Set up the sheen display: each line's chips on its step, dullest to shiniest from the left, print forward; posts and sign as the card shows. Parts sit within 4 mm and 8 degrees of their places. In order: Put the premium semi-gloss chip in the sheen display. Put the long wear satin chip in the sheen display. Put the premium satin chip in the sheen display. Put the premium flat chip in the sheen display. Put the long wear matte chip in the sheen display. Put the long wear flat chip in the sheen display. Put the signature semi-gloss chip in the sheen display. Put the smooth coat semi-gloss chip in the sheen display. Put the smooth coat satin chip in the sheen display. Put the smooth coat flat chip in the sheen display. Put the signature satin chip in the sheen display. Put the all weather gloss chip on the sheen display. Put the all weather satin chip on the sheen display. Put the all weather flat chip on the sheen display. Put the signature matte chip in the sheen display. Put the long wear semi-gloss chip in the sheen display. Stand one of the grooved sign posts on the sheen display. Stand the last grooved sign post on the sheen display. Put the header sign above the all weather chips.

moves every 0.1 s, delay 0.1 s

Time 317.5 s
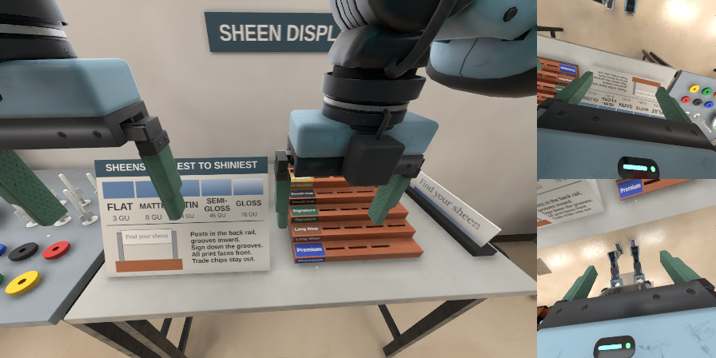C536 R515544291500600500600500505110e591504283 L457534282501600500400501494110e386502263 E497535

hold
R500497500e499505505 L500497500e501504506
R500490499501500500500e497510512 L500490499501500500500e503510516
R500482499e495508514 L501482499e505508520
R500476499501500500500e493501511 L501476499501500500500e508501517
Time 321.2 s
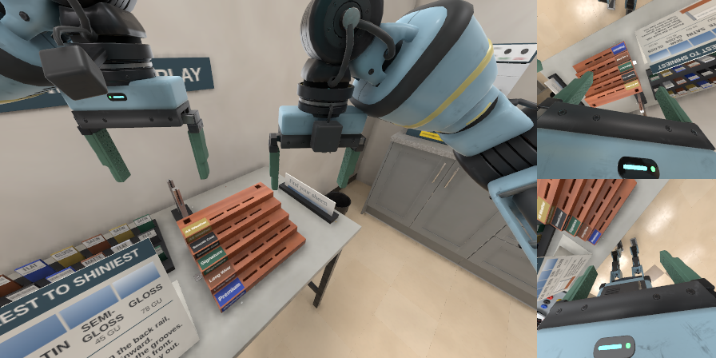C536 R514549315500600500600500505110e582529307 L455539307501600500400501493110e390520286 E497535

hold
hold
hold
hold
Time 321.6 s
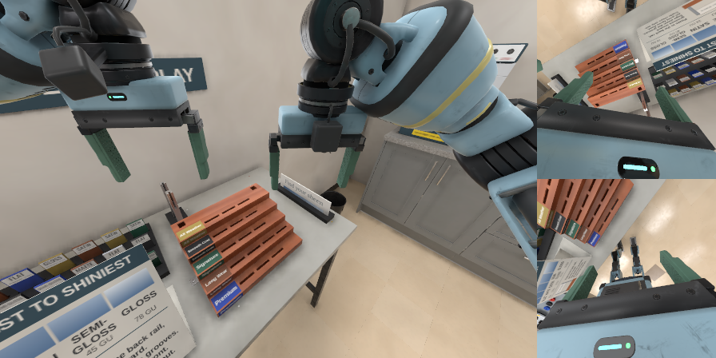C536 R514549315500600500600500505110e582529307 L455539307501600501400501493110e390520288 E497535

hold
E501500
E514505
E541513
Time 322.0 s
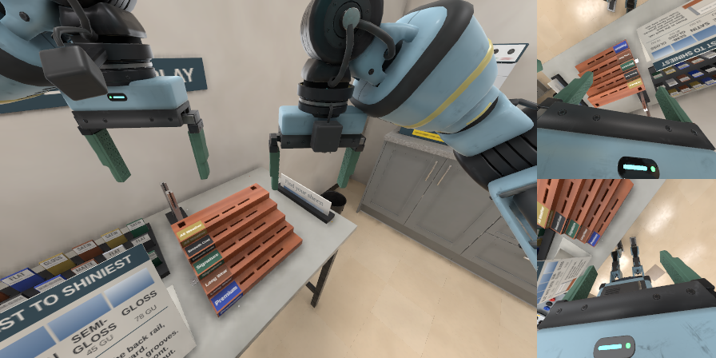C536 R514549315500600500600500504110e582529307 L456539307501600500400501494110e390520288 E497535

E575524
E601533
E611536
E601533
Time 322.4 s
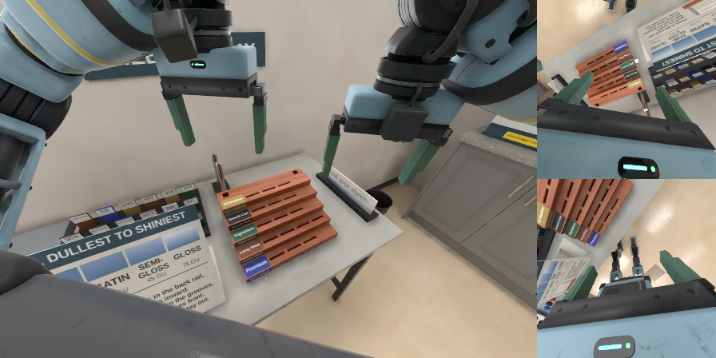C542 R540547306500600500596500473110e602527277 L482536316501600500403501525110e414518319 E515541

E574524
hold
hold
hold
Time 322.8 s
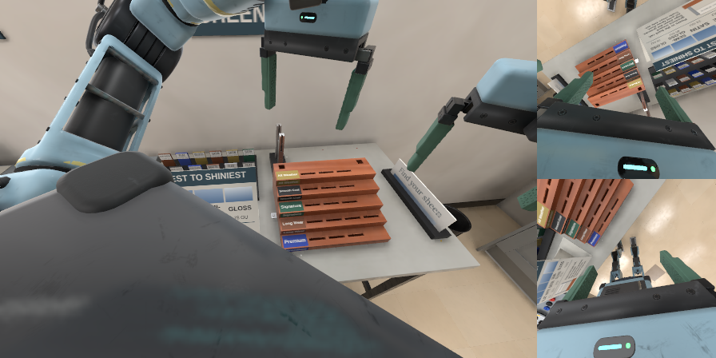C547 R561545290500600500584500445110e612525243 L509534317501600500416501553110e445516340 E533547

hold
hold
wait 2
R507504492e508498488
R516509482e516495473
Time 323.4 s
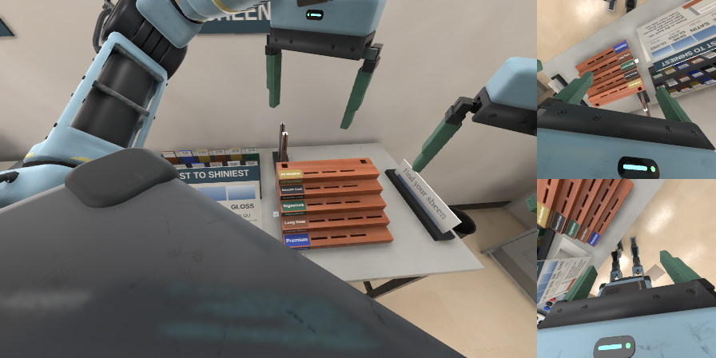C548 R562545289500600500583500444110e612525242 L510534317501600500416501554110e446516341 E533547

R526517471e524492454
R532524464e525490441
R534528462e523499440
R532526464500499500500e519511448
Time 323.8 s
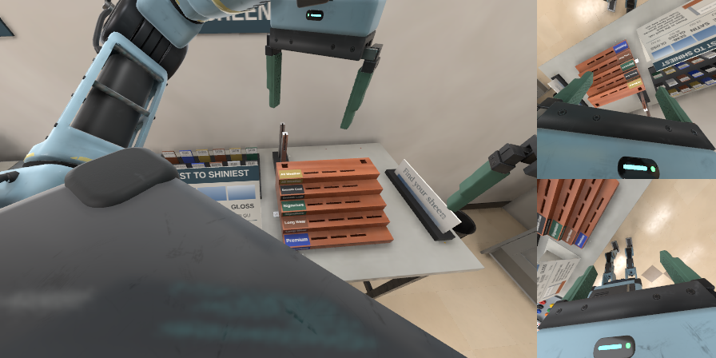C548 R574554276500600501583500444110e621522224 L510534317501600500416501554110e446516341 E533547

R527523469e515518457
R522518476e509516466
R516512483
R510508489499500500500
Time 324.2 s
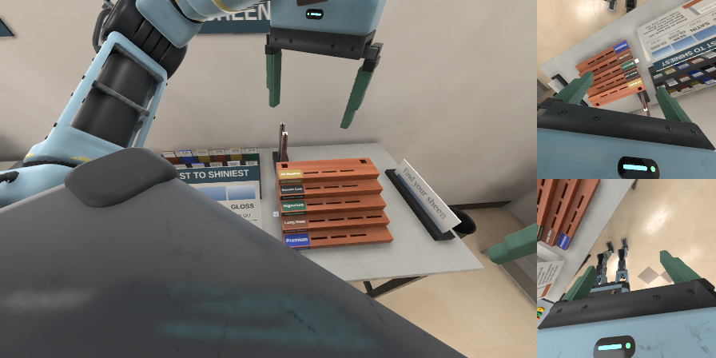C548 R585563264500600501583500445110e628528204 L510534317501600500416501554110e446516341 E533547

R505505495
hold
hold
hold
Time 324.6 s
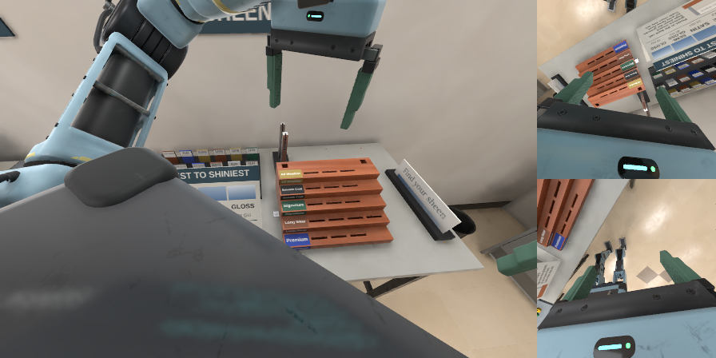C548 R587565262500600500584500445110e629530200 L510535318501600500416501554110e446516341 E533547

hold
L500501502
L499503506500499499500
L497506513501497498500
L495508520502495497500e483505503
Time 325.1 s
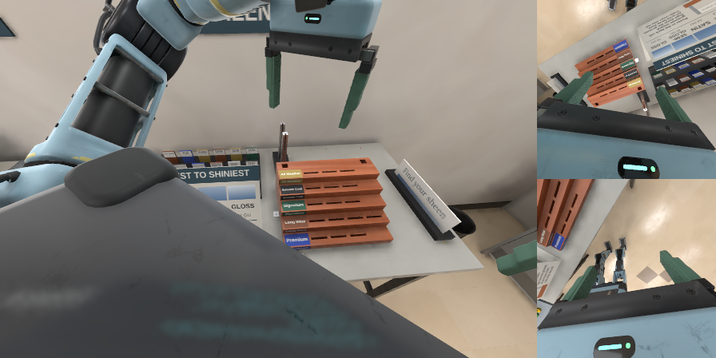C548 R587565262500600500584500445110e629530200 L510535319502600500415502553110e445517342 E533547

L492512526502494496500e476505502
L489515532502494495500e471510502
L485516536503493494500e467512501
L481521540504492495500e464515500
